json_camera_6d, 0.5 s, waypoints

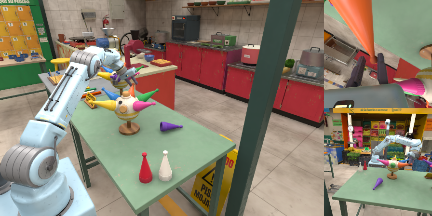R -187 -145 1180, 50 72 49, -84 28 45, 30. Camera 1421, -1 -90 -44
{"arm": {"position": [-0.187, -0.145, 1.180], "rotation": [-0.187, 0.637, -0.747, -0.845, 0.284, 0.454], "gripper": 0.030}}

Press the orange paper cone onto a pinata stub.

{"arm": {"position": [-0.203, -0.160, 1.169], "rotation": [-0.173, 0.638, -0.751, -0.852, 0.285, 0.439], "gripper": 0.030}}
